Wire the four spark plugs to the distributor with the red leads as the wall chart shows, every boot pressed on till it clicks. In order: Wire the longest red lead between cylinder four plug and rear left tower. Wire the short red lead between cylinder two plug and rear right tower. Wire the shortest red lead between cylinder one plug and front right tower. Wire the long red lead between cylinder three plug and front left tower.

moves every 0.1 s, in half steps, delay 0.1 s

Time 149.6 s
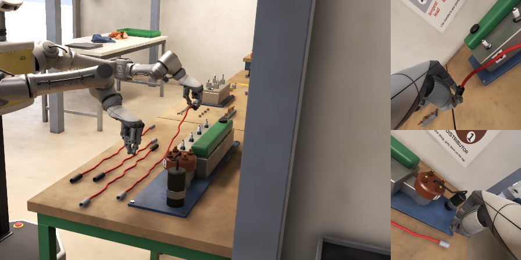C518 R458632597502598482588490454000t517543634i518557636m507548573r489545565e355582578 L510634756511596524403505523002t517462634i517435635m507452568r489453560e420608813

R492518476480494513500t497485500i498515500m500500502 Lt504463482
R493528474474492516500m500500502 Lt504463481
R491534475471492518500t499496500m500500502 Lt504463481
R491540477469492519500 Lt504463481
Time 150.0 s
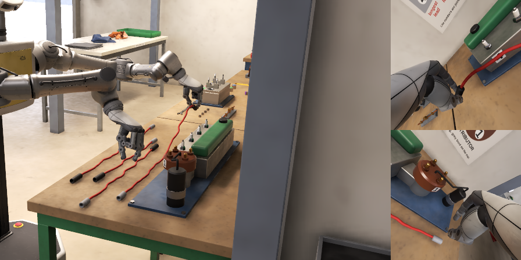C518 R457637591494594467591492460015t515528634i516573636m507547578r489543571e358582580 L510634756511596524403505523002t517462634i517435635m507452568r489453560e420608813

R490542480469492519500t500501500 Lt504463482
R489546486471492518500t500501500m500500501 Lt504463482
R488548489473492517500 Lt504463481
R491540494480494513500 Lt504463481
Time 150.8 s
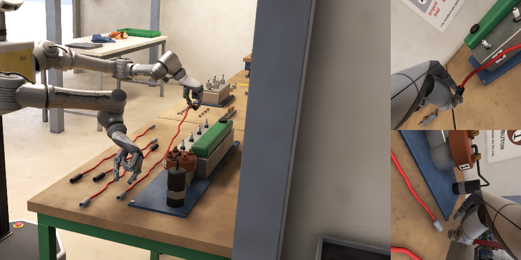C518 R454652585480577439595500469015t515529634i516574636m507547580r489543571e365586585 L510634756511596524403505523002t517462634i517435635m507452568r489453560e420608813

Lt504463482
Lt504463482
R497506499 Lt504463481
R497516499 Lt504463481
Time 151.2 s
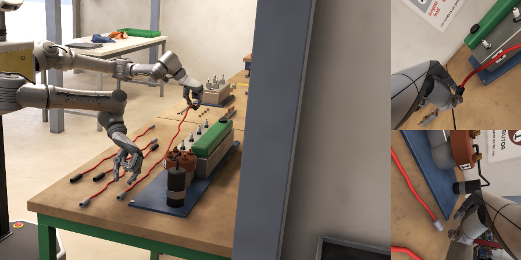C518 R454652585480576438595500469015t515529634i516574636m507547580r489543571e365586585 L510634756511596524403505523002t517462634i517435635m507452568r489453560e420608813

R497528499 Lt504463481
R497538499 Lt504463481
R497538499 Lt504463481
R497534499 Lt504463481
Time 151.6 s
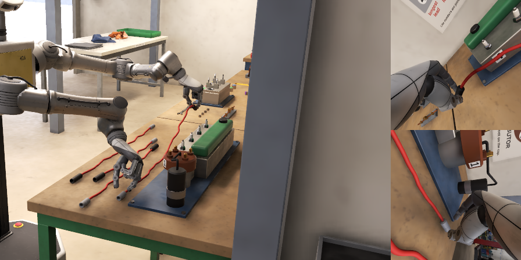C518 R454660585480576439595500469015t515529634i516574636m507547580r489543571e366590586 L510634756511596524403505523002t517462634i517435635m507452568r489453560e420608813

R497524499t501504500i500496500 Lt504464481
R497518499t501505500 Lt504464481
R497510499i500495500 Lt504464482
Rt500504500i500495500 Lt504464482
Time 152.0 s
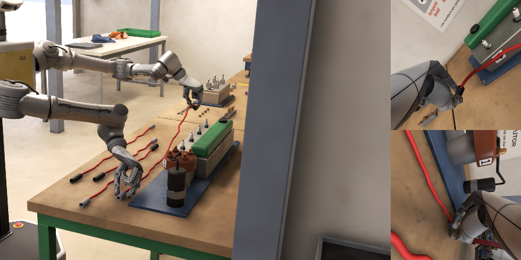C518 R454664585480576438595500469009t516533634i516570636m507547580r489543571e366592587 L510634756511596524403505523002t517462634i517435635m507452568r489453560e420608813

Rt501504500i501495500 Lt504464482
Rt501504500i501494500 Lt504464482
Rt500499500i501494500 Lt504464482
Rt502509497i502488496m500500499 L497498499t504464482i508538479
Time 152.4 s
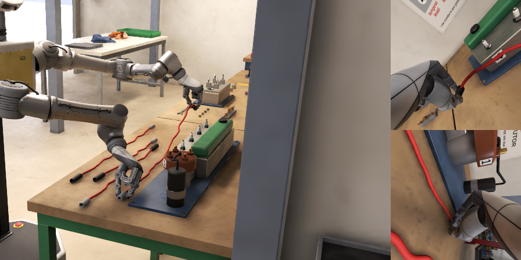C518 R454664585480576438595500469006t516535635i517567637m507547580r489543571e366592587 L510634756511596524403505523002t517462634i517435635m507452568r489453560e420608813

Rt505525491i505475489m500500497r500500497 Lt504464482
R497492502504500500500t508538482i507465480m500500496 L497494499498500501500t504464482
R497480507510500496500t505539480i506463479r500500497e494504494 L496492498496500500500t504464482
R502454511516502492500t505538481i503464480m500500497r500500497 L498488497491498501500t504464482
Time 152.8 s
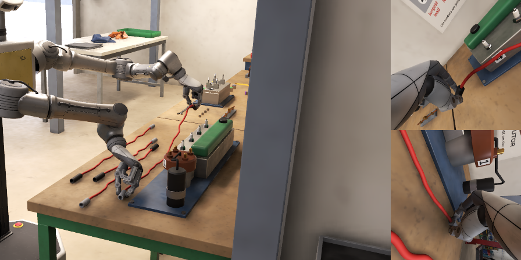C518 R454662586481578441595500469002t516537634i518564635m507547577r489544568e365592586 L510634756510597523403505523002t517462634i517435635m507452568r489453560e420608813

R502426515524504490500t504531486i504471486m500500497r500500497 L495482496485498502500t504464482
R503412520529504487500t503523491i504478491m500500497r500500497 L495478496480498503500t504464482
R503412520532504483500t503521492i503480492m500500497r500501497 L495474496476496503500t504464482
R503418517533506482500t503525490i502476490m500500497r500501497 L496472493474496504500t504464482
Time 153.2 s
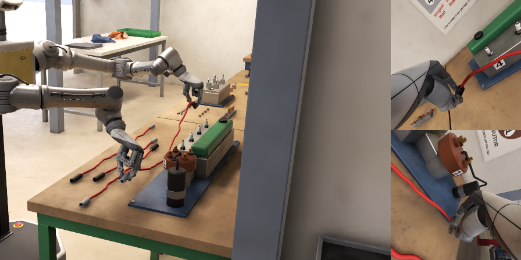C518 R455646591488590458594496466003t516537634i519564636m507547573r489544564e360585581 L510630755508599509402506520002t517462634i517435635m507452568r489453560e419608814

R504430514534508483500t504529488i503472487m500500497r500501497 L497472492474496504500t504464482
R504440514533508482500t505532485i501468483m500500497r500501498 L497474492474496504500t504464482
R503446512531510481500t506536483i498465480m500501497 L496474493474496504500t504464482
R504452514532510480500t507538481i505463479r500502499 L496474493474496504500t504464482
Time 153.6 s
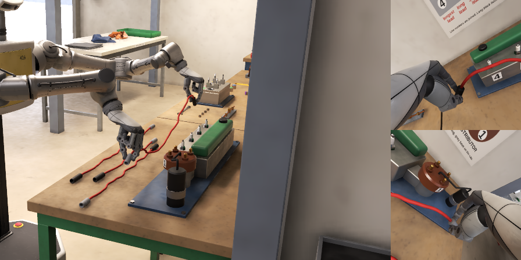C518 R457633595500598481591493459002t516537634i517564635m507548569r489545561e354582577 L509624752504599490402506516002t517462634i517435635m507452568r489453560e418608816

R503456512532510480500t507538481i507464481 L497474495474496504500t503464482
R503458512531510481500t506536482i507466482 L496474493473496502500t503464482
R502460511531510481500t507538480i508464480 L496474493473496502500t503464482
R501460513531510481500t506534484i507468484 L496474493474496504500t503464482
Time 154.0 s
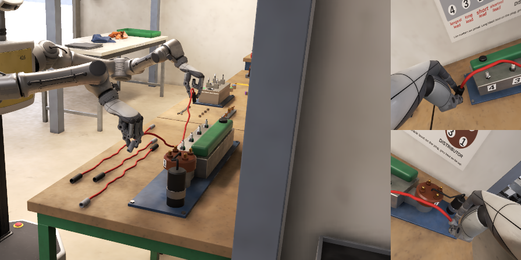C518 R459624599513599504586490450002t516537634i517564635m507548568r489547560e350582574 L509619750502596471401506512002t517462634i517435635m507452568r489453560e417609817

R501460513530510479500t505529488i505472488m500500499r500500499 L496476493474496504500t503464482
R502460511531510478500t504521492i503480492m500501499 L496476493474496504500t503464482
R501460513532510480500t504519493i503481493 L497474495474496504500t503464482
R501460513531510481500i503481493 L497474495474494504500t503464482
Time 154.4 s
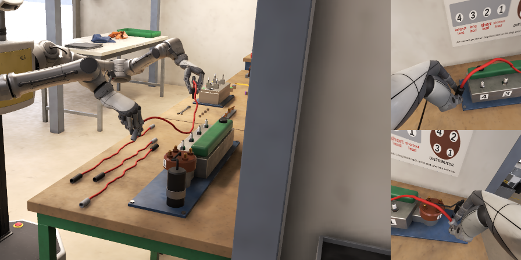C518 R460615603529592525580490441003t516537634i517565636m507549567r489547559e345584571 L508614748500588453400505508002t517462634i517435635m507452568r489453560e416611818

R503462512531510481500t504518494i503482493 L497476492474496504500t503464482
R502462515530510479500t504518494m500499501 L498480489474496504500t503464482
R502462515530510479500t504519494i503481493r500500501e490526495 L500484488474496504500t503464482
R506466513530510479500t504518494i503482494 L506490482473494502500t503464482
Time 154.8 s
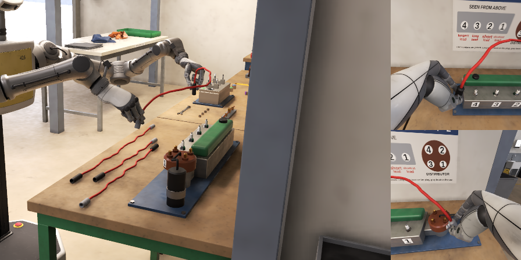C518 R462606607544580541574493433003t516537634i517565635m507549568r489547560e342587569 L509609745499578437400502504002t517462634i517435635m507452568r489453560e415615817

R513472513531512481500t504519493i503482493 L513498475473492502500t503464482
R529484513528516480500 L521512466478492502500t503464482
R544500510526520481500t504518494 L530528460484494501500t503464482
R561518507521522485500t504521492i503479492 L533538458489494502500t503464482
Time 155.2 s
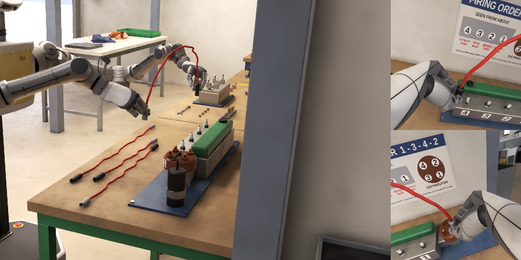C518 R469602609560563550565498424003t516537634i517565635m507548568r489547560e344593571 L514612738501566425400501499002t517462634i517435635m507452568r489453560e417621811

R572536502513524490500t505525490i505475490 L532540461494492501500t503464482
R577548499506524494500t505529488i505472488 L531540462t503464482
R574550499501524497500t506532485i507468484 L525536461499496498500t503464482
R569548502499520498500t506536483i507465482 L515528460499496498500t503464482
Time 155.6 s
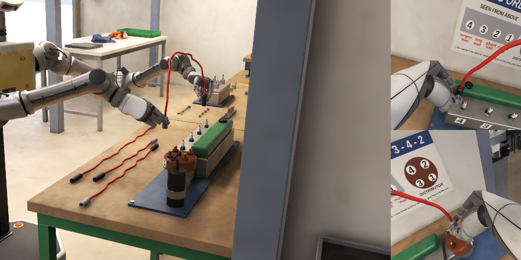C518 R487611609570556543552501414003t516538634i517564636m507548568r489547560e357599580 L521620729503564423400499495002t517462634i517435635m507452568r489453560e420625802

R567544506497516499500t507538481i508463480 L510522459t503464482
R558538511497512499500t507538481 L505518459502498499500t503464482
R553530517t507537481 L502512461t503464482
R541522517t506537481 L497508469t503464482
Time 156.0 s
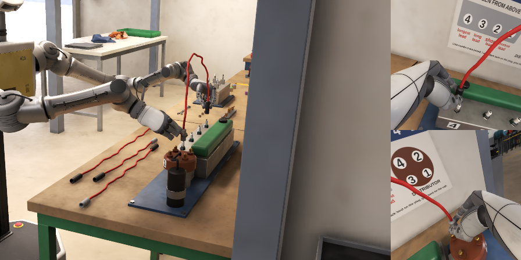C518 R501620611574556537545500411002t517538634i517565635m507548568r489547560e368602591 L523625720504564424400500494002t517462634i517435635m507452568r489453560e421628796

R528514515t506537481 L496504479t503464482
R515506509t506537481 L497500488t503464483
R502500503500502500500t506536482i508463480 Lt503464483
R497498499t505529487i506470486m500501499r500500499 Lt503464483
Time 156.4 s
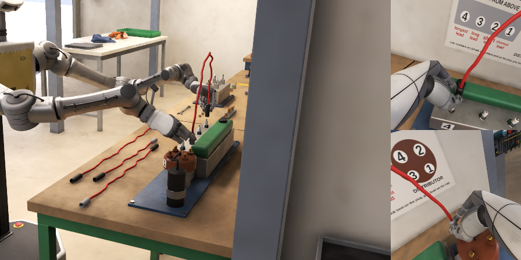C518 R505623613574557537544500410002t517538634i517565636m507548568r489547560e372602595 L523626718505564424400500494002t517462634i517435635m507452568r489453560e422628794

Rt504521492i504477491m500501498 Lt503464482
Rt504517494i503482493m500500499 Lt503464482
Lt503464482
Rm500500501 Lt503464482
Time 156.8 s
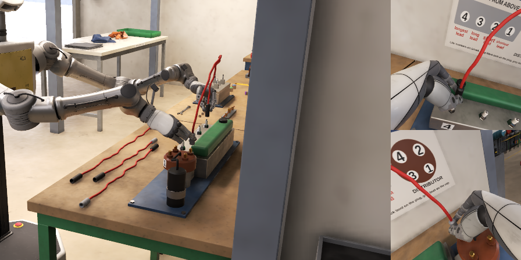C518 R505623613574557536544500410003t516537634i517565636m507549566r489547559e372602595 L523626718505564424400500494002t517462634i517436635m507452568r489453560e422629794

Lt503464482
Lt503464482
Lt503464482
Lt503464482
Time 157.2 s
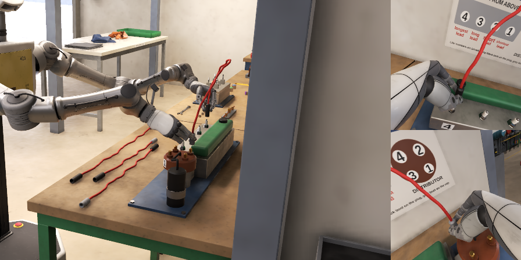C518 R505623613574557536544500410003t516537634i517565635m507549567r489547559e372602595 L523626718505564424400500494002t517462634i517436635m507452568r489453560e422629794

Lt503464482
Lt503464482
Lt503464482
Lt503464482
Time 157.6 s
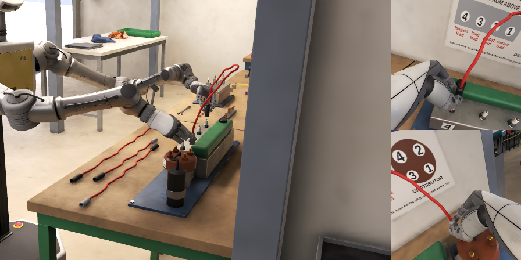C518 R505623613574557536544500410003t516537634i517565635m507549567r489547559e372602595 L523626718505564424400500494002t517462634i517436635m507452568r489453560e422628794

Lt503464482
Lt503464482
Lt503464482
Lt503464482
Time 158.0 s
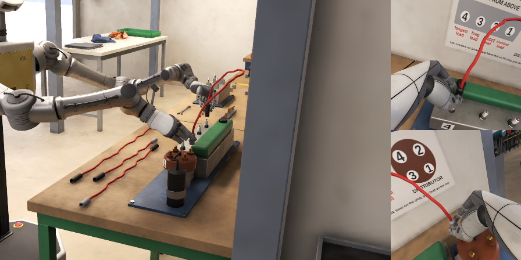C518 R505623613574557536544500410003t516537634i517565635m507549567r489547559e372602595 L523626718505564424400500494002t517462634i517436635m507452568r489453560e422628794

Lt503464482
Lt503464482
Lt503464482
Lt503464482
L496498498504500500500t503464482
R496500500499500498500 L494500499506500499500t503464482
R494506501 L494502499511500498500t503464482
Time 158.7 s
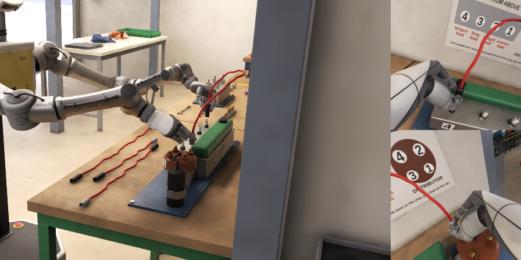C518 R505623613574557536544500410003t516537634i517565635m507549567r489547559e372602595 L523626718505566425400500494002t517462634i517436635m507452568r489453560e422628794

R491512501498500497500 L496506498511500498500t503464482
R493518500 L496510498t503464482
R496520500 L496514498t503464482
R497518499 L497514499t503464482
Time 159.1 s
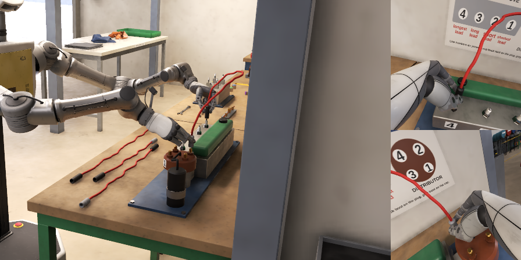C518 R505626614575556536544498410003t516537634i517565635m507549567r489547559e371604595 L523629718506570429400501494002t517462634i517436635m507452568r489453560e422629793

R497514499 L498508501t503464482
Rt504519494i504480493r500500501 L497502499t503464482
Rt504523491i504476490 Lt503464482
Rt505527489i505472488 Lt503464482
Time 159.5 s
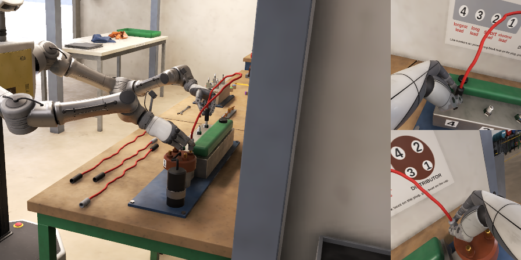C518 R505628614575556536544498410003t516537634i518565636m507549567r489547560e371605595 L523631718506570428400501494002t517462634i517436635m507452568r489453560e421629793

Rt505531486i506469485 Lt503464482
Rt505534484i507465483 Lt503464482
Rt506537481i508462480 Lt503464482
Rt506537481 Lt503464482
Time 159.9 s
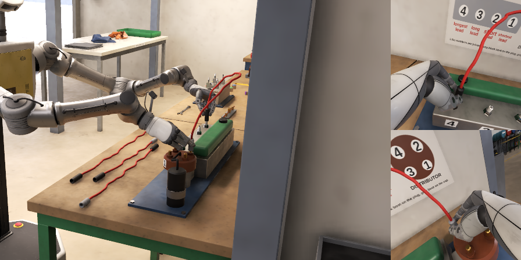C518 R505628614575556536544498410003t517538634i517565635m507549567r489547560e371605595 L523631718506570428400501494002t517462634i517436635m507452568r489453560e421629793

Rt506537481 Lt503464482
Rt506536481i508462479 Lt503464482
Rt506536481 Lt502464482
Rt506536481 Lt502464482
Rt506536482 Lt502464482
Rt506536482 Lt502464482
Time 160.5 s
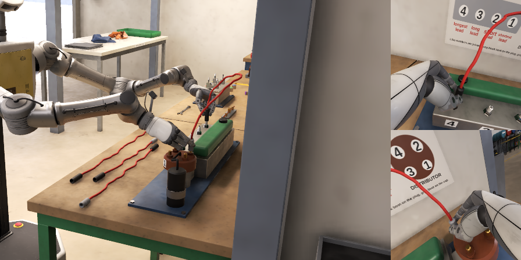C518 R505628614575556536544498410002t517539633i517565635m507549567r489547560e371605595 L523631718506570428400501494002t517462634i517436635m507452568r489453560e422629793

Rt506536482 L497500499t502464482i508538478e502494499
Rt506536481 L497504499t502464482
Rt506536481 L497510499t502464482
Rt505533484i507465482 L497516499t502464482
R497508499t506534483i508463481 L497520499t503464483
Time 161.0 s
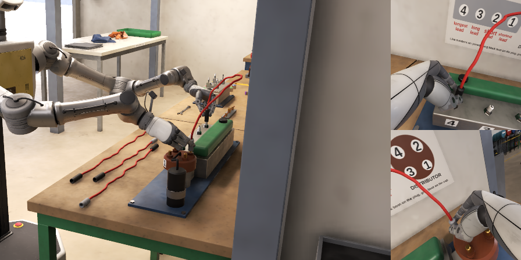C518 R505628614575556536544498410002t517539633i517565635m507549567r489547560e371605595 L523632718506570428400502494002t517462634i517436635m507452568r489453560e421629794

R498518501t506536482i508462479 L499526498t503464483
R498528501t506536482 L499528498t502464483
R498536501t506536482e503526512 L499534498t502464483
R500536500t506536482e502522511 L501534497t502464483
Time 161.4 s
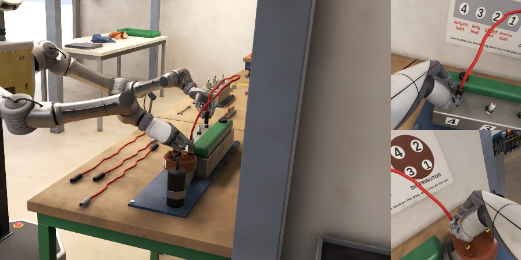C518 R504630614575555536544498410002t517539633i517565636m507549567r489547560e371607596 L523635718506569428400503494002t517462634i517435635m507452568r489453560e420631793

Rt504536482i507461479 Lt505463481i507537480
R499524498t504535482 L499520498t505463481
R499514498t504535482 L501512497t505463481
R500504500t504535482 L501502497t504464482
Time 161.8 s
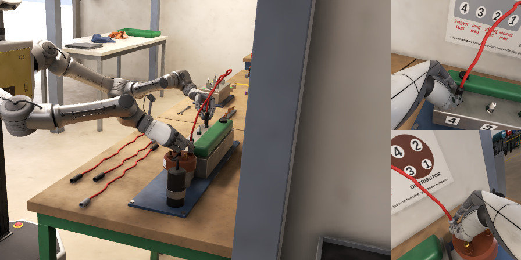C518 R504630614576555536544498410002t517539633i518566636m507549567r489547560e371608596 L523635718506569428400502494002t517461633i517435635m507452568r489453560e420631793

R500496500t504535482 L499494498t505463481
R499494498t504535482 L499492498t505463481
R497494499t504536482 Lt505463481
Rt504536482 L496492498t505463481
